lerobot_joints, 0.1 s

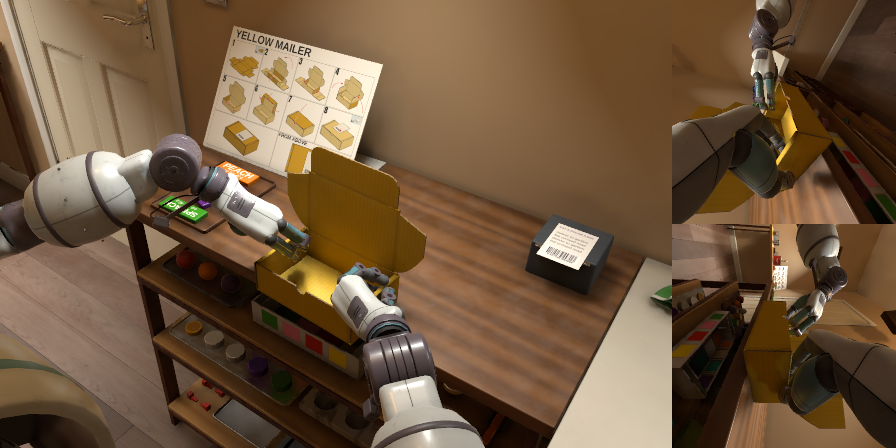R joints 50 48 -41 115 42 -18 -50, 743 -110 901, 89 12 -44, 1 96 28, 0, tips 17 49 151, 30 70 155, 5 68 155. L joints 61 41 -37 109 68 -57 -60, 746 105 898, 57 -9 -82, 2 100 -10, 27, tips 21 -35 153, 30 -82 154, 6 -82 154. Torso joints 446. Base. Camera 56 -507 1624, 66 47 -59, 59 -81 1
{"right_j1.pos": 50.4, "right_j2.pos": 48.3, "right_j3.pos": -41.4, "right_j4.pos": 115.2, "right_j5.pos": 42.3, "right_j6.pos": -18.0, "right_j7.pos": -50.1, "right_grip.pos": 0, "right_thumb_x.pos": 16.8, "right_thumb_y.pos": 48.9, "right_thumb_z.pos": 151.3, "right_index_x.pos": 30.0, "right_index_y.pos": 70.0, "right_index_z.pos": 155.2, "right_middle_x.pos": 4.8, "right_middle_y.pos": 68.4, "right_middle_z.pos": 154.8, "left_j1.pos": 61.5, "left_j2.pos": 40.5, "left_j3.pos": -37.0, "left_j4.pos": 108.6, "left_j5.pos": 67.7, "left_j6.pos": -57.4, "left_j7.pos": -60.3, "left_grip.pos": 22, "left_thumb_x.pos": 21.1, "left_thumb_y.pos": -34.7, "left_thumb_z.pos": 152.9, "left_index_x.pos": 29.7, "left_index_y.pos": -81.7, "left_index_z.pos": 154.2, "left_middle_x.pos": 5.8, "left_middle_y.pos": -81.6, "left_middle_z.pos": 154.2, "t1.pos": 445.8, "forward.pos": 0.0, "left.pos": 0.0, "turn_left.pos": 0.0}

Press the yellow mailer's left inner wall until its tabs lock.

{"right_j1.pos": 50.4, "right_j2.pos": 48.1, "right_j3.pos": -41.6, "right_j4.pos": 114.8, "right_j5.pos": 42.1, "right_j6.pos": -18.5, "right_j7.pos": -50.1, "right_grip.pos": 0, "right_thumb_x.pos": 22.8, "right_thumb_y.pos": 71.9, "right_thumb_z.pos": 142.3, "right_index_x.pos": 29.1, "right_index_y.pos": 51.2, "right_index_z.pos": 147.7, "right_middle_x.pos": 6.7, "right_middle_y.pos": 58.4, "right_middle_z.pos": 150.1, "left_j1.pos": 54.3, "left_j2.pos": 41.6, "left_j3.pos": -33.8, "left_j4.pos": 112.2, "left_j5.pos": 63.4, "left_j6.pos": -44.2, "left_j7.pos": -65.1, "left_grip.pos": 23, "left_thumb_x.pos": 21.1, "left_thumb_y.pos": -34.3, "left_thumb_z.pos": 153.0, "left_index_x.pos": 29.7, "left_index_y.pos": -81.7, "left_index_z.pos": 154.2, "left_middle_x.pos": 5.8, "left_middle_y.pos": -81.7, "left_middle_z.pos": 154.2, "t1.pos": 445.5, "forward.pos": 0.0, "left.pos": 0.0, "turn_left.pos": 0.0}
